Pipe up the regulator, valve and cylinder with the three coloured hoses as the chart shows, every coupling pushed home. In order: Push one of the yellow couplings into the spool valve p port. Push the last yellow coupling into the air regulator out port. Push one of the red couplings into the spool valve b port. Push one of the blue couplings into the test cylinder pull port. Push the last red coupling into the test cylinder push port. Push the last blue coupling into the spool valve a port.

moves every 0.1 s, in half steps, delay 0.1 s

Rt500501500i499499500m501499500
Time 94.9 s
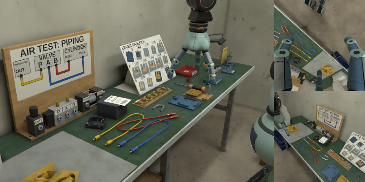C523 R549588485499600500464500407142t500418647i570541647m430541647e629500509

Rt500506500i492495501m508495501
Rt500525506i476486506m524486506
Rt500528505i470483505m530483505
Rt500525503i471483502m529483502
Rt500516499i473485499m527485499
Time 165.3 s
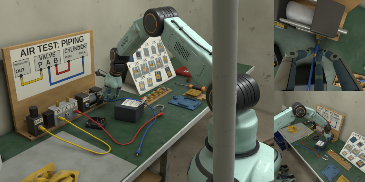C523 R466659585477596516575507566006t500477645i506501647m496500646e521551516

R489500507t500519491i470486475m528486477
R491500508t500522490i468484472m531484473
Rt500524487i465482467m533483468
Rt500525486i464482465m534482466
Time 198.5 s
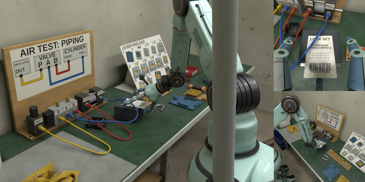C523 R501655561430567525561538570124t500418647i571541647m459524646e547531516

R477502507m504496501
R477502505m508494502
R477504507501500503500m513490502
R477504507m518486502
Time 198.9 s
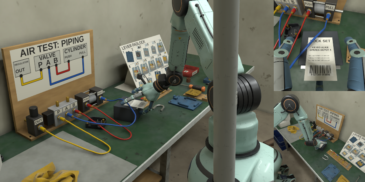C523 R499655562432569525562537570129t500418647i571541647m454527646e545531515

R474504509m519485501
R472506508m519485500
R472506508
R470506507
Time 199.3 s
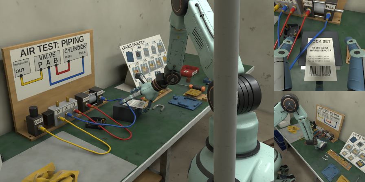C523 R497655562433570525563536569129t500418647i571541647m454527647e544531514

R470506509
R470506509
R470506507
R472506508
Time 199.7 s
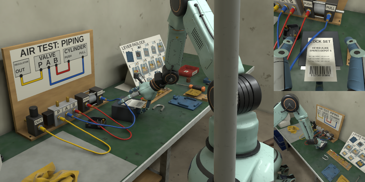C523 R496655563433570525563535569129t500418647i571541647m454527647e543531514

R472506508
R470504507
R470504509
R470506509
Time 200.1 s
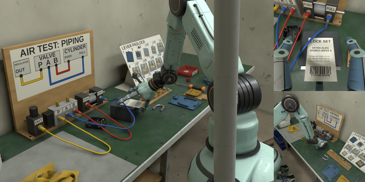C523 R494655563433570525563535569128t500418647i571541647m454527648e542532514

R479504506
Rm516488499
R491500503m516488499
Rm517487499
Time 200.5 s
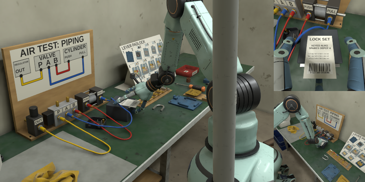C523 R491655564432569525562536570124t500418647i571541647m459522649e541533515

hold
Rm517487498
Rm517487498
Rm517487498
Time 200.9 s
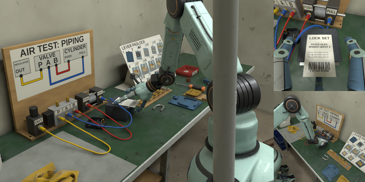C523 R491656564431568525562537570122t500418647i571541647m461519650e541533515

hold
hold
hold
hold
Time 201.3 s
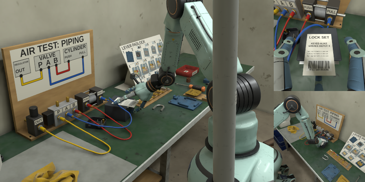C523 R491656564431568525561537570121t500418647i571541647m463518651e541533515

hold
hold
R498494499t500501500i498499500m511493498
R517488493t500503500m463526493
R538480487t500499500i501501500m453533488
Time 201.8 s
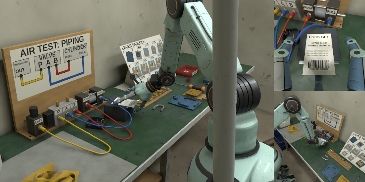C523 R491655564431567525561537570118t500419647i569540647m464517651e542532515

R557470480m462526491
R564456478t500498500m490506497
R550440482m504497502
R533426487m506496503
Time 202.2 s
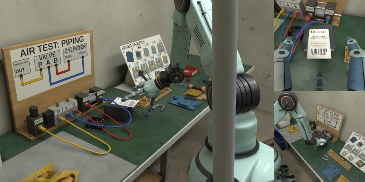C523 R504645559430567526561537570142t500417647i571541647m425543645e550523509

R522418490
R517416493m502499501
R516422495
R514430496
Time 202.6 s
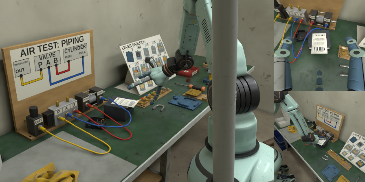C523 R508629558430567526561537570142t500418647i571541647m428542646e556512495

R509444497
R506458500
R504478501
hold
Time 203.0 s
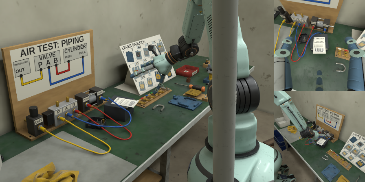C523 R510618557430567526561537570142t500418647i571541647m429541647e558508487

hold
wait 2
R500498500
hold
hold
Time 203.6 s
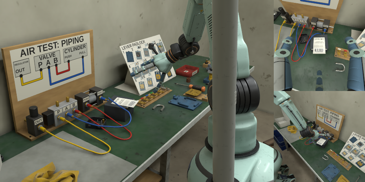C523 R510618557430567525561537570142t500418647i571541647m429541647e558508487

hold
hold
hold
hold
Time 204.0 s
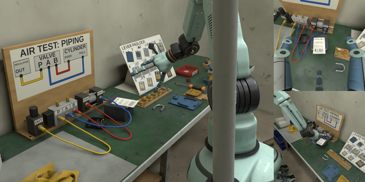C523 R510618557430567525561537570142t500418647i571541647m429541647e558508487

hold
hold
hold
hold
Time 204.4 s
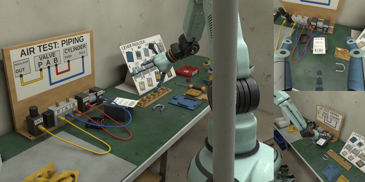C523 R510618557430567525561537570142t500418647i571541647m429541647e558508487

done
